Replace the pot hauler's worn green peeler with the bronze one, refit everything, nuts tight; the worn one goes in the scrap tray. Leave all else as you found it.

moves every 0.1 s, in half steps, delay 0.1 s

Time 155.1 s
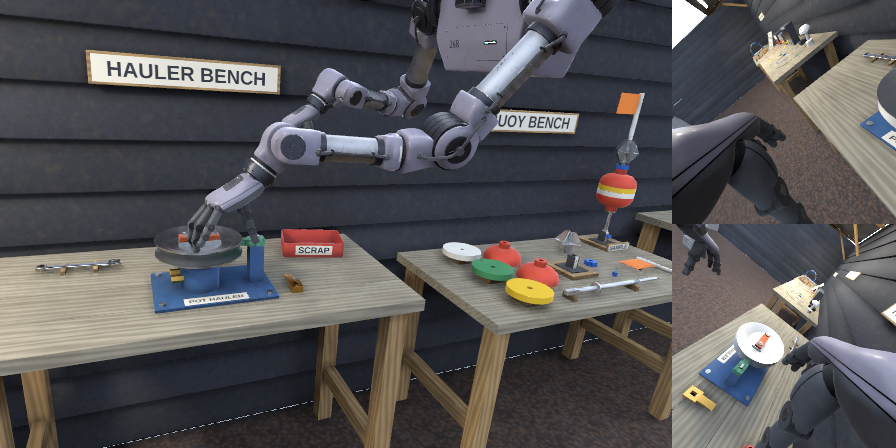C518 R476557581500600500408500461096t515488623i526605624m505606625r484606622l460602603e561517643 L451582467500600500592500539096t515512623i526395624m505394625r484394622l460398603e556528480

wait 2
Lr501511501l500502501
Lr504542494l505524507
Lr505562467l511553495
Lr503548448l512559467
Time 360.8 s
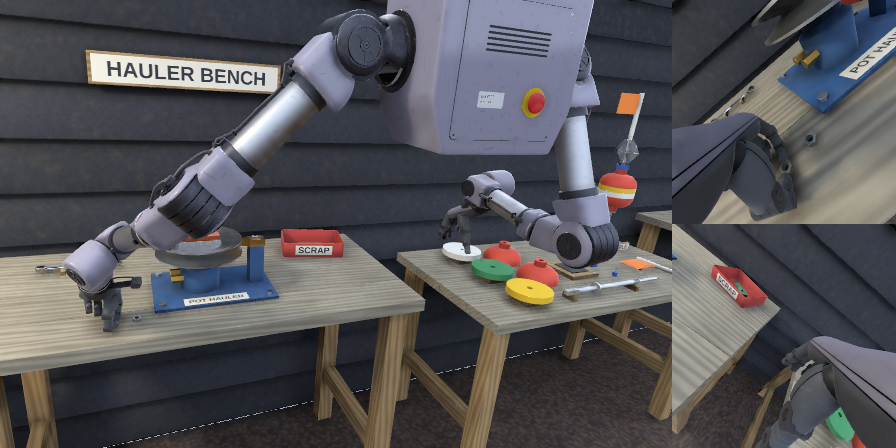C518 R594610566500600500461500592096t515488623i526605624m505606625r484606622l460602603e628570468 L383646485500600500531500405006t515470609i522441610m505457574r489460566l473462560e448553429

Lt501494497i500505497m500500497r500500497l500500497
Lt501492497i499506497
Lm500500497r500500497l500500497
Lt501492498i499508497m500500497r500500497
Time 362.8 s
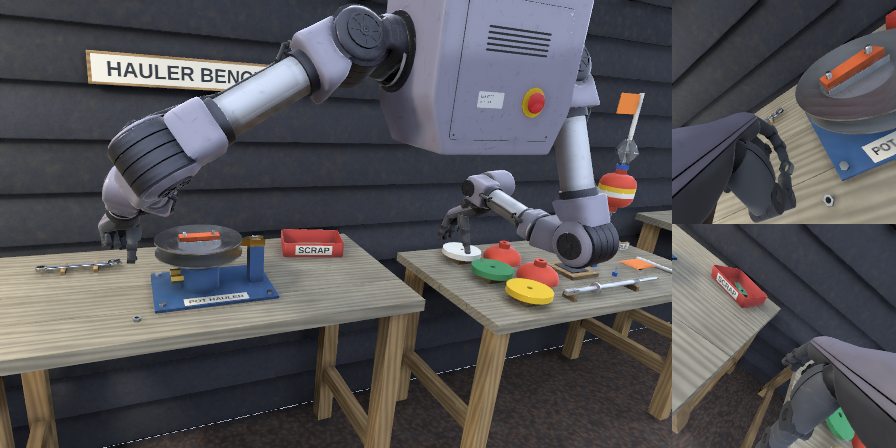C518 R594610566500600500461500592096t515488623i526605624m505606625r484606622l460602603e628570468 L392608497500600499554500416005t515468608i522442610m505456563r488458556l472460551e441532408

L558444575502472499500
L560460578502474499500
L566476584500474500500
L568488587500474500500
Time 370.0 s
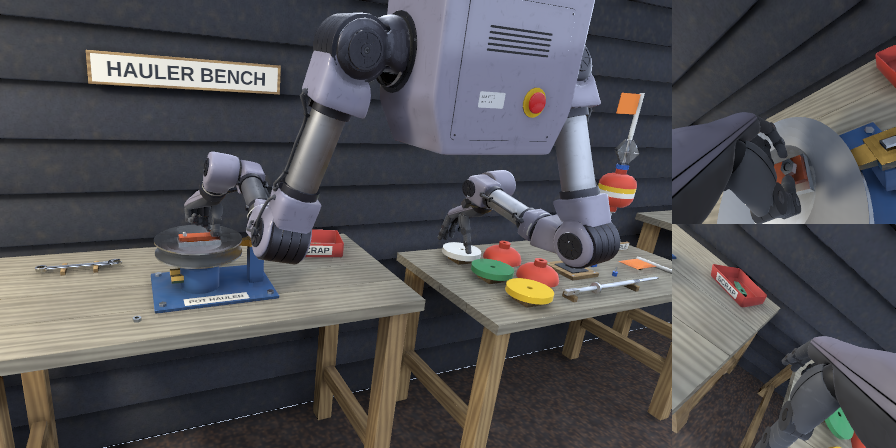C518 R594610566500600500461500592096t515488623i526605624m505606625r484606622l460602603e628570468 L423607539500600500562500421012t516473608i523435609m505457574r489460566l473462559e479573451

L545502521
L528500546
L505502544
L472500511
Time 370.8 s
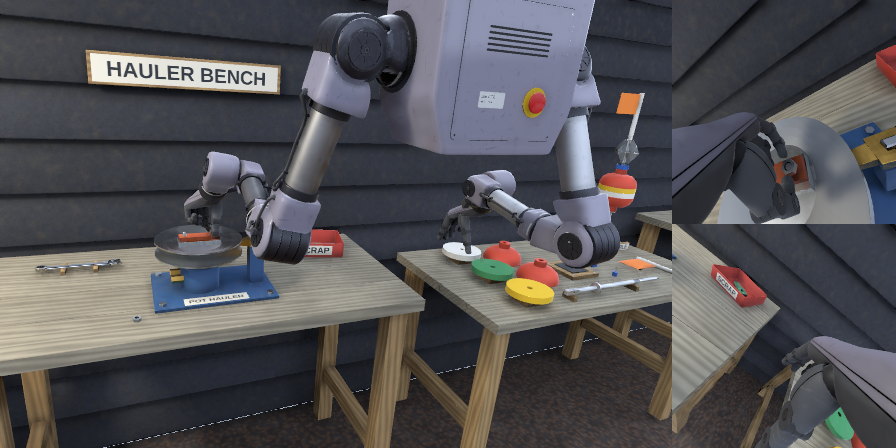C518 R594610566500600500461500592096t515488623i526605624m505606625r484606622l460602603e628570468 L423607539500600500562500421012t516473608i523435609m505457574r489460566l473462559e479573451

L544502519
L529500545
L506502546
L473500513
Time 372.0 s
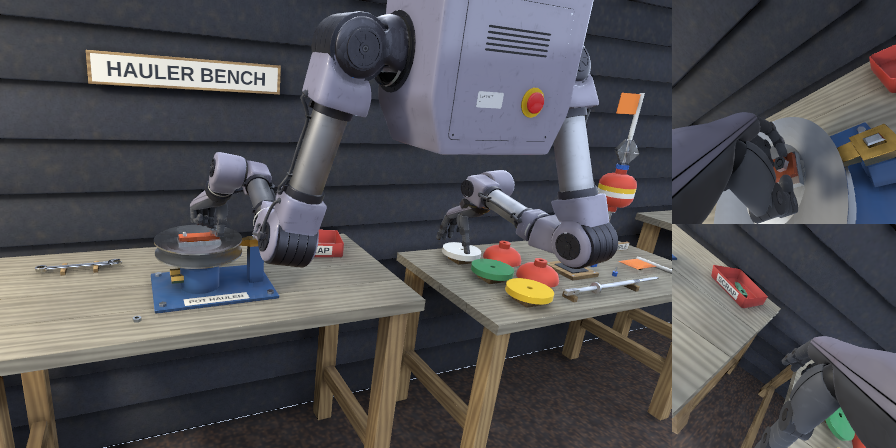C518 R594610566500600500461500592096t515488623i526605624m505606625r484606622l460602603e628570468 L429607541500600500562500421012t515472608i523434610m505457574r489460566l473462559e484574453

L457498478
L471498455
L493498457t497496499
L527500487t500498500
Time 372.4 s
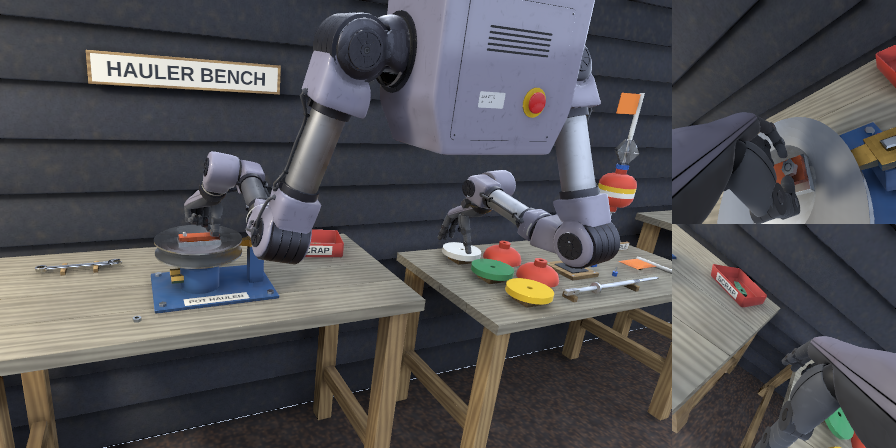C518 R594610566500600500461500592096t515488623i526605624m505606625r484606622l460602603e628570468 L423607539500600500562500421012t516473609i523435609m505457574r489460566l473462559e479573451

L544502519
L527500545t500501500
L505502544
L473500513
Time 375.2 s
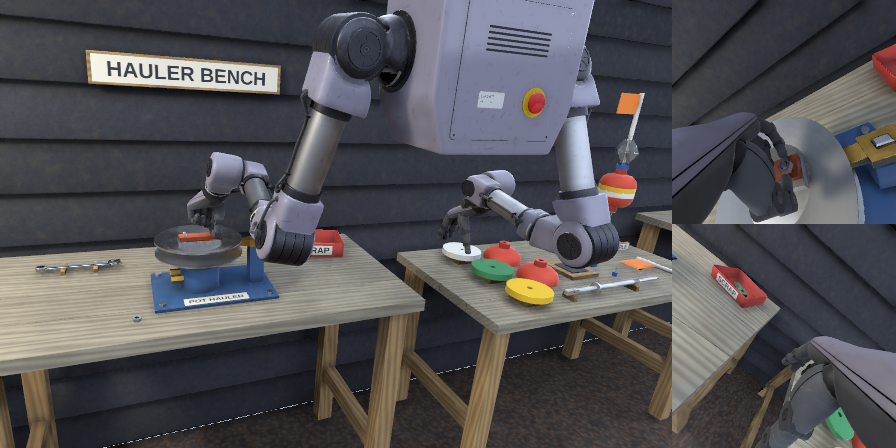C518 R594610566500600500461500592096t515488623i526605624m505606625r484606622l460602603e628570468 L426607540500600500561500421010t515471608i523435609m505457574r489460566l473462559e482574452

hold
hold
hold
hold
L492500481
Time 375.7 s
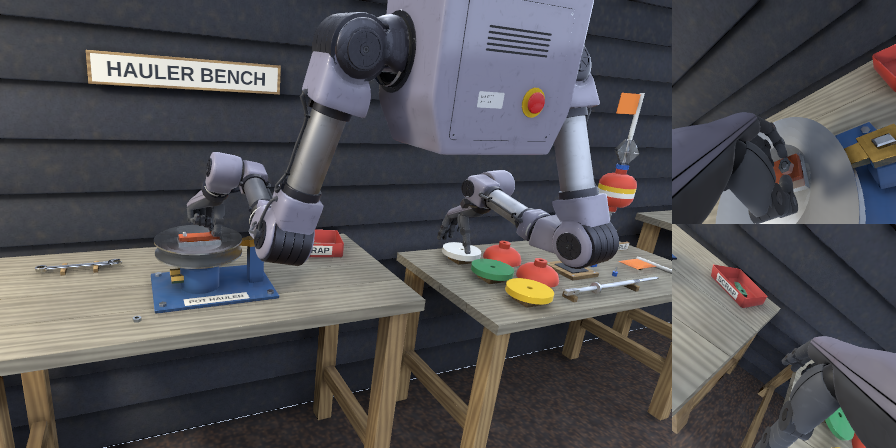C518 R594610566500600500461500592096t515488623i526605624m505606625r484606622l460602603e628570468 L426607540500600500561500421011t515472608i523435609m505457574r489460566l473462559e481574452

L489500469
L508500487
L533500522
L528500546
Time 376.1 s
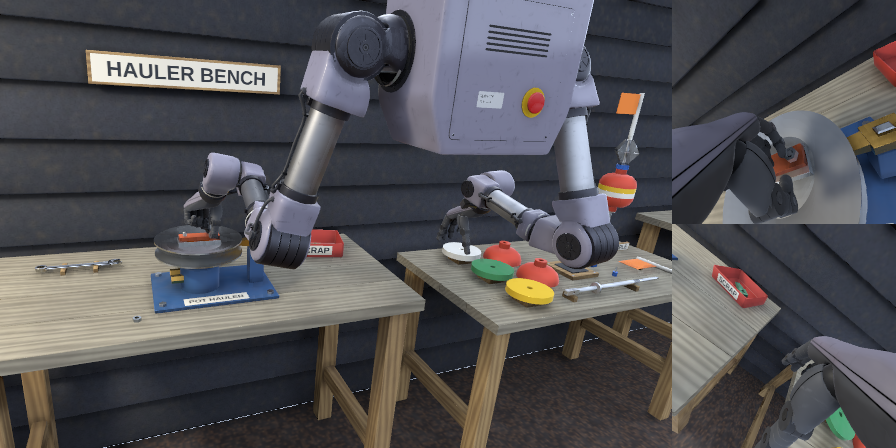C518 R593610565500600500461500592096t515488623i526605624m505606625r484606622l460602603e628570468 L426607537499600500562500421012t515472608i523433610m505457574r489460566l473462559e480573448

L508502545
L473500513
L457498478
L470500453t498498500
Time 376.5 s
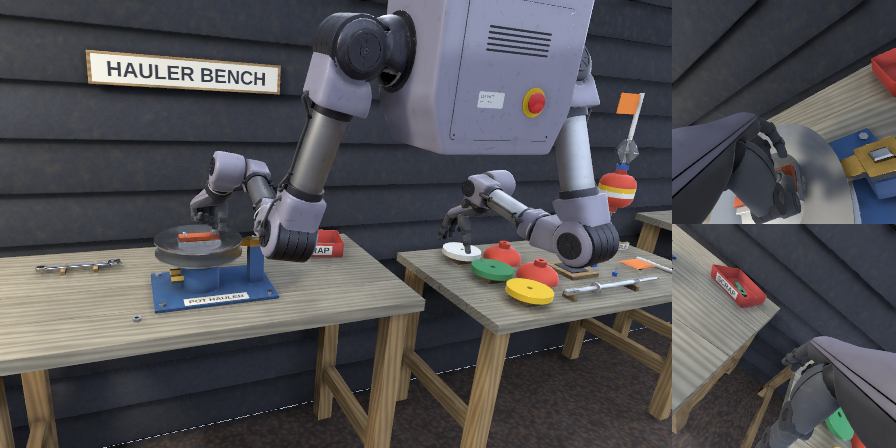C518 R594610566500600500461500592096t515488623i526605624m505606625r484606622l460602603e628570468 L426607543501600500561500421013t520475609i523435609m505457574r489460566l473462559e483574456

L492500455t496497499
L526500488
L543502522
L528500546
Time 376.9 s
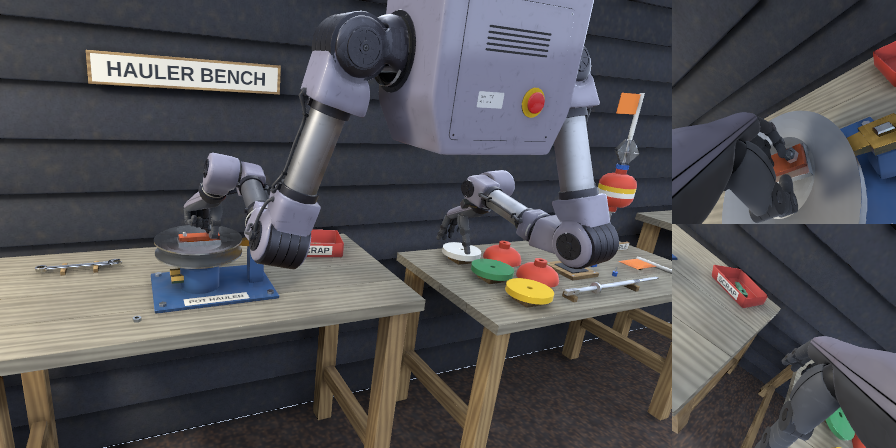C518 R594610566500600500461500592096t515488623i526605624m505606625r484606622l460602603e628570468 L426607537499600500562500421012t515472608i523432610m505457574r489460566l473462559e480573448

L507502543
L474500512
L457498478
L469500456
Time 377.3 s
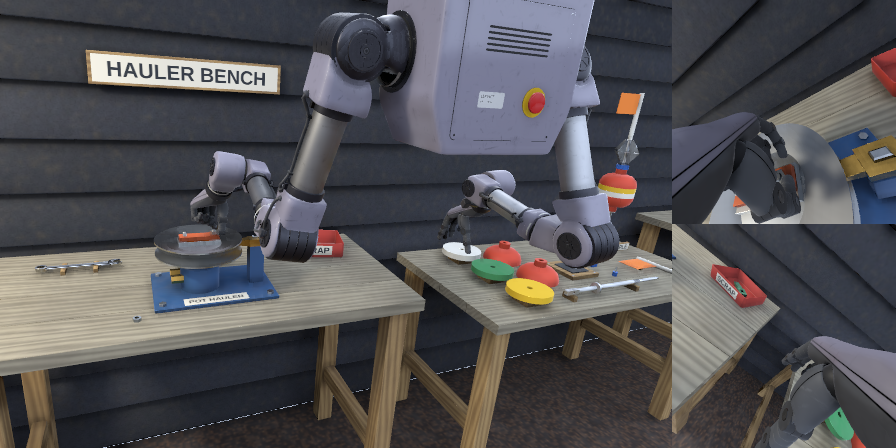C518 R594610566500600500461500592096t515488623i526605624m505606625r484606622l460602603e628570468 L426607543500600500561500421014t518475609i523435609m505457574r489460566l473462559e483574456

L492498455
L527500487
L544502519
L529500545
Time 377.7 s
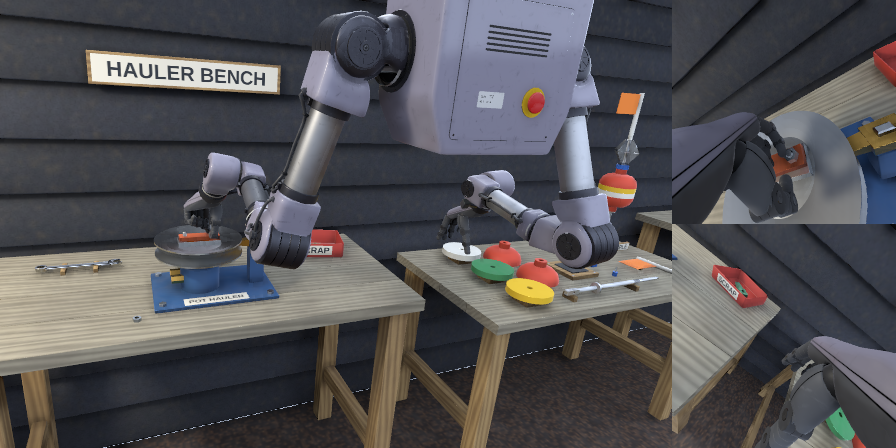C518 R594610566500600500461500592096t515488623i526605624m505606625r484606622l460602603e628570468 L426607537499600500562500421013t515472608i523432611m505457574r489460566l473462559e480573448

L508502545
L471500514
L455498479
L470500453
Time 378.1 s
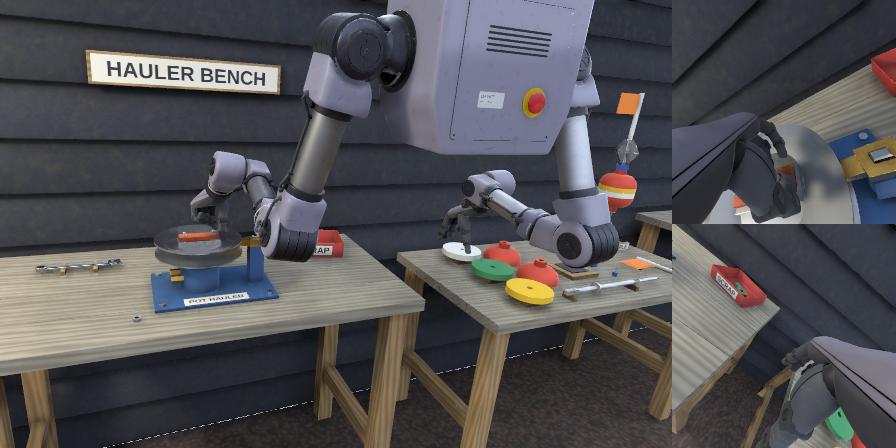C518 R594610566500600500461500592096t515488623i526605624m505606625r484606622l460602603e628570468 L426607544501600500561500421014t519475609i523435609m505457574r489460566l473462559e483574456

L490498452t496496499
L526500485
L543502522
L528500546
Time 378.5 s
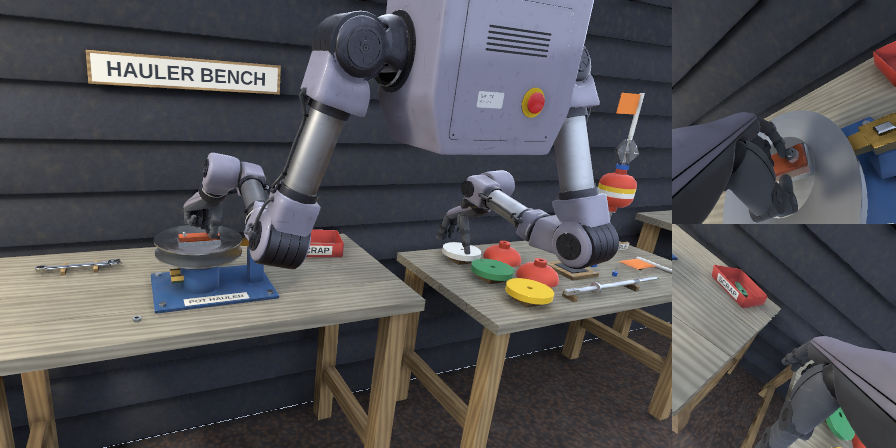C518 R593610566500600500461500592096t515488623i526605624m505606625r484606622l460602603e628570468 L425607537499600500562501421012t515472608i523432611m505457574r489460566l473462559e480573448

L509502547
L473500513
L457500478
L468500454
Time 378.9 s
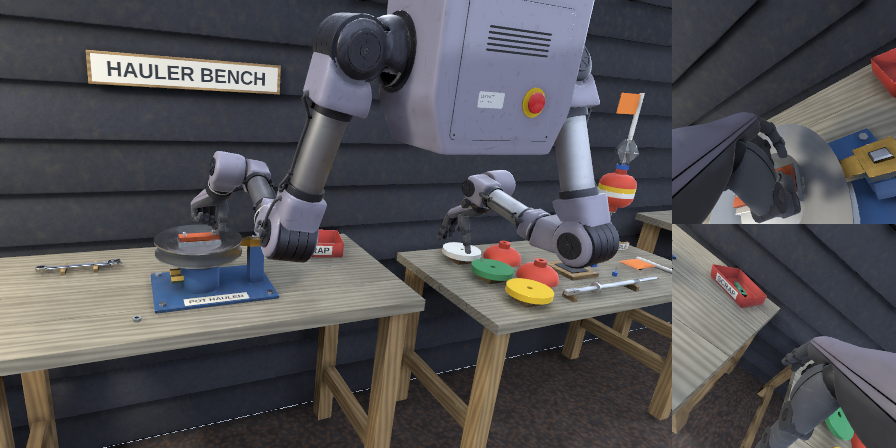C518 R594610566500600500461500592096t515488623i526605624m505606625r484606622l460602603e628570468 L426607543501600500561500421014t519475609i523435609m505457574r489460566l473462559e483574456

L490498454
L526500485
L545502521
L530500547
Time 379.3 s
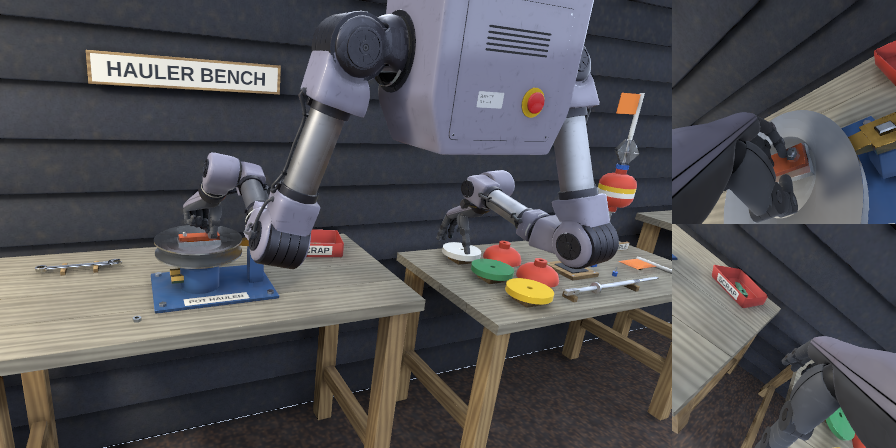C518 R593610565500600500461500592096t515488623i526605624m505606625r484606622l460602603e628570468 L425607536498600499562500421011t515472608i523434610m505457574r489460566l473462559e480573448

L522502560
L504500543
L492496517i501493502
L482500469t502498500
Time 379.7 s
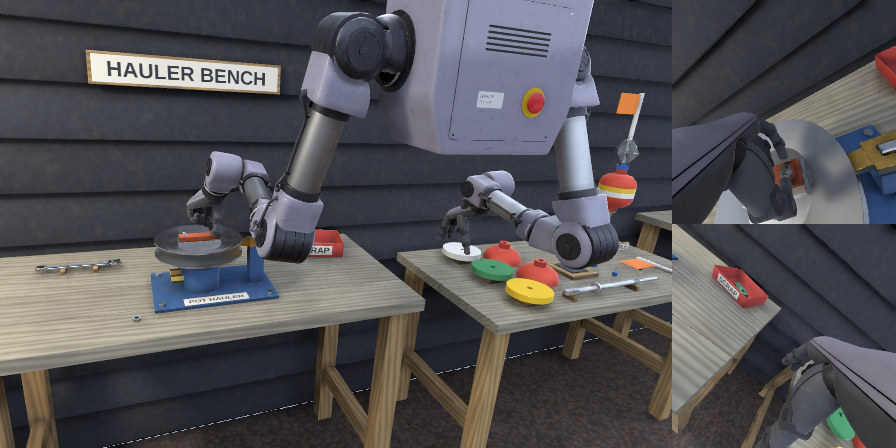C518 R595610566500600500461500592096t515488623i526605624m505606625r484606622l460602603e628570467 L425607542500600500562500421014t512475609i522436609m505457574r489460566l473462559e482574455

L495500456t504496499
L526500485t502499500
L543500522
L528500546t499500500i500503499
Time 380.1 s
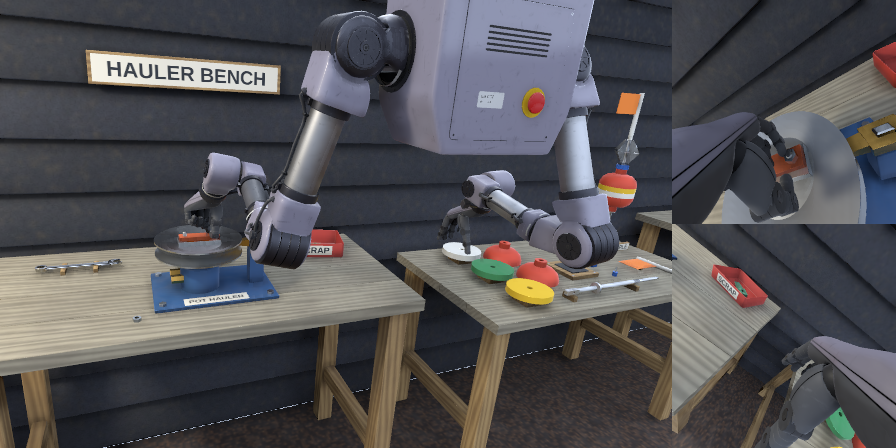C518 R594610566500600500461500592096t515488623i526605624m505606625r484606622l460602603e628570468 L426607537499600500561501421013t516472608i523431611m505457574r489460566l473462559e480573448

L504502543t499500500
L472500511
L457498478
L471500455
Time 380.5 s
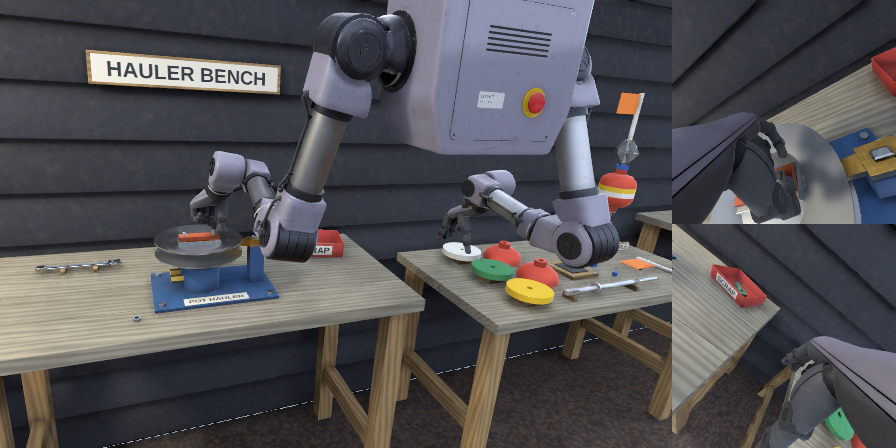C518 R594610566500600500461500592096t515488623i526605624m505606625r484606622l460602603e628570468 L427607544500600500561500421014t517475609i523435609m505457574r489460566l473462559e483574456

L493500457t498495499
L527500487t500499499
L542500518
L523500528
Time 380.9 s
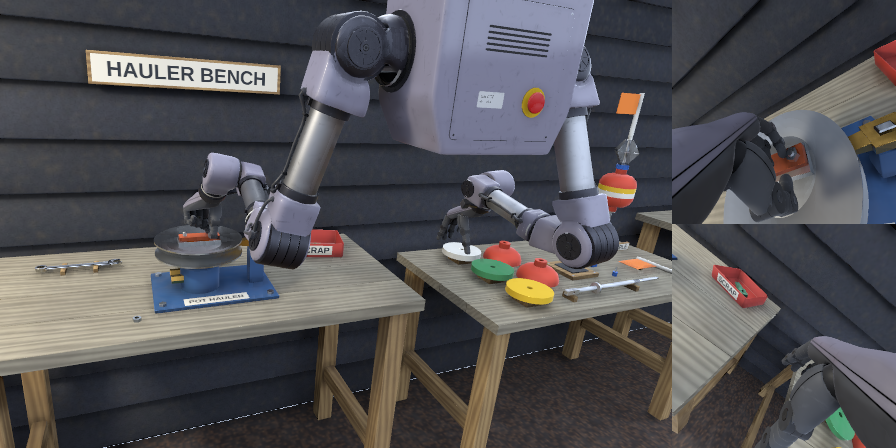C518 R593610565500600500461500592096t515488623i526605624m505606625r484606622l460602603e628570468 L425607536499600499562500421011t515472608i523434610m505457574r489460566l473462559e480573448

L510502530
L507500526i500499500
hold
Lt500500501i500494502
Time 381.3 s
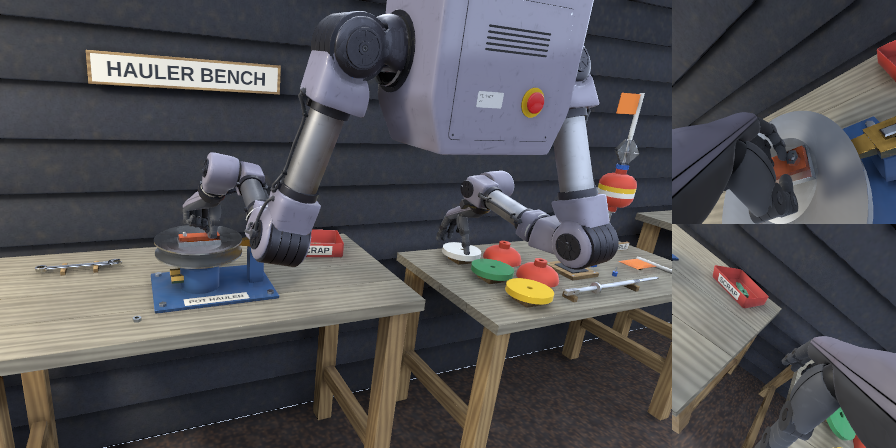C518 R593610565500600500461500592096t515488623i526605624m505606625r484606622l460602603e628570468 L424608537499600499562499422009t515472608i522440608m505457574r489460566l473462559e481574451

Li501493502
hold
Li501493503
Li500500501
Li500502500
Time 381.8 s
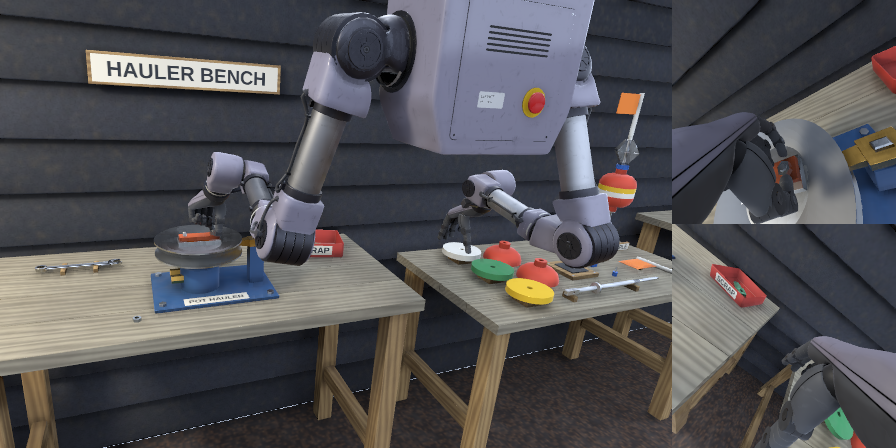C518 R595610567500600500461500592096t515488623i526605624m505606625r484606622l460602603e628570468 L427607541500600500561500421012t515472609i523433610m505457574r489460566l473462559e482574452

Li500502499
hold
L500498500t500502500i500499500
L499486498i500498500
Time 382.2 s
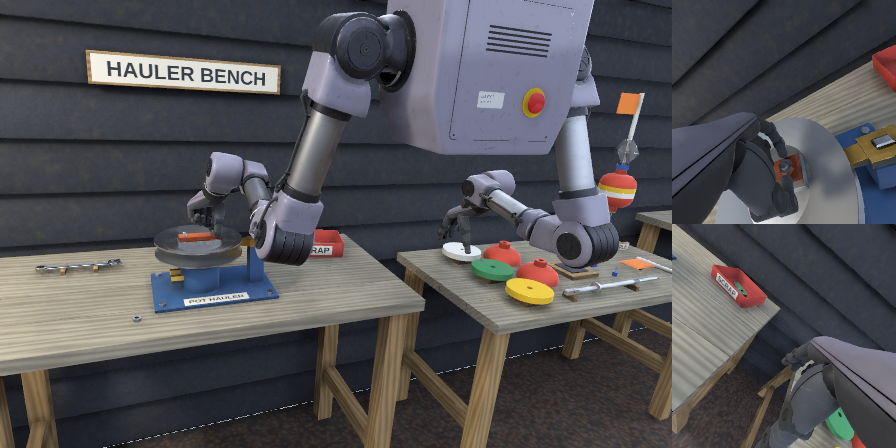C518 R594610566500600500461500592096t515488623i526605624m505606625r484606622l460602603e628570468 L426607540500600500561500421011t515472609i523435610m505457574r489460566l473462559e481574452

L498472497
L490462485500502500500
L478462469500504500500
L460474442500508500500
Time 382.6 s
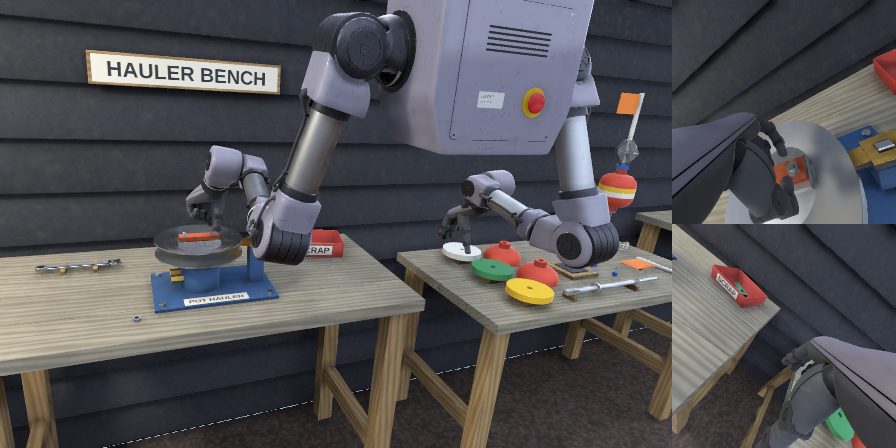C518 R594610566500600500461500592096t515488623i526605624m505606625r484606622l460602603e628570468 L425602539500600500561500421014t515474609i523433610m505457574r489460566l473462559e479573451

L446490420500510500500
L437500407500512500500
L436502405500512500500
L440504410500512500500
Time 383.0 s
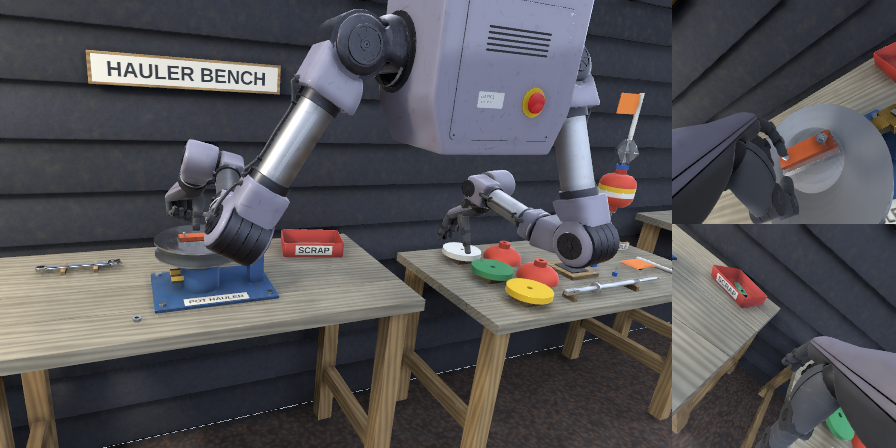C518 R594610566500600500461500592096t515488623i526605624m505606625r484606622l460602603e629570468 L415599524499600500556500417014t515474609i523433610m505457574r489460566l473462559e461563430

L441510412499512498500
L441522412501512497500
L445536419502514499500
L453560431500514500500
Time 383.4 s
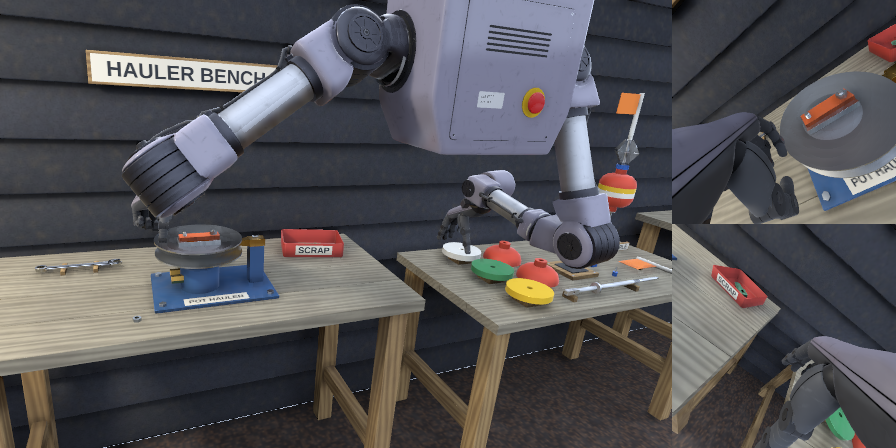C518 R594610566500600500461500592096t515488623i526605624m505606625r484606622l460602603e629570468 L403602506500600500548500412014t515474609i523433610m505457574r489460566l473462559e442535409

L462578446500514500500
L474596464500514500500
L483604478501512502500
L492606488501512502500
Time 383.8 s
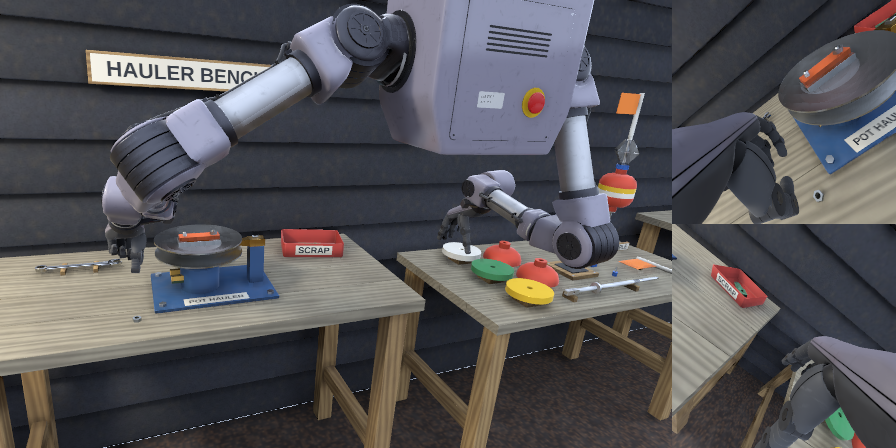C518 R594610566500600500461500592096t515488623i526605624m505606625r484606622l460602603e628570468 L395614495500600500540500408014t515474609i523433610m505457574r489460566l473462559e443536408

L495600492498510501500
L497584495498508501500
L499560498
L499532498
